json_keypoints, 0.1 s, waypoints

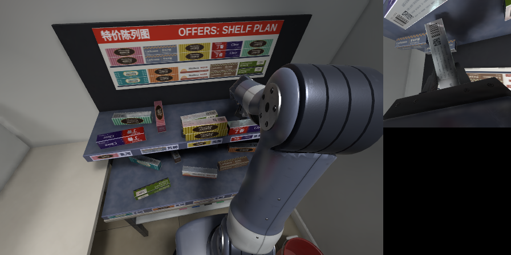R 574 -204 440, 68 -47 -56, 37 88 -29, 41. Base. Head -10 46. Camera 20 139 840, 69 -12 -72, -17 -99 0
{"arm": {"points": [492.7, -147.7, 507.3, 562.8, -231.0, 448.4, 585.4, -177.0, 430.7]}, "base": [0.0, 0.0, 0.000], "head": [-0.170, 0.799]}

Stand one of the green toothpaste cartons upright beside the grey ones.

{"arm": {"points": [500.3, -187.3, 532.4, 567.7, -267.1, 467.8, 570.7, -224.7, 439.1]}, "head": [-0.164, 0.800]}
